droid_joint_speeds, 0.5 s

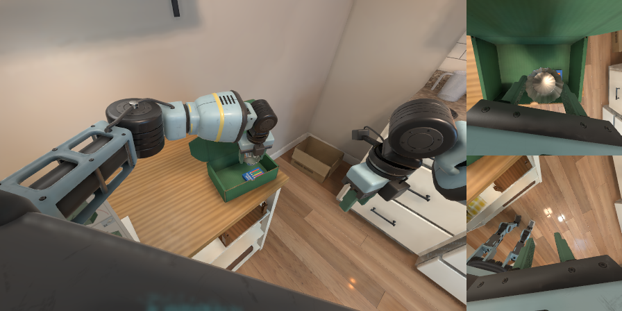R joints 85 44 -69 117 86 -105 36, 386 -190 224, 0 0 -100, 57 -82 0, 40. L joints 94 11 -99 65 78 -79 87, 576 82 116, 18 11 -98, 51 -86 0, 66. Torso joints 515. Base. Head 15 44. Camera 95 21 593, 69 19 -70, 26 -97 0

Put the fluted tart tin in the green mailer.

[0.00, 0.00, 0.00, 0.00, 0.00, 0.00, 0.00, 0.64, -0.18, -0.09, 0.02, -0.51, -0.04, 0.18, -0.43, 0.46, 0.000, 0.000, 0.000, 0.000, 0.00, 0.00]
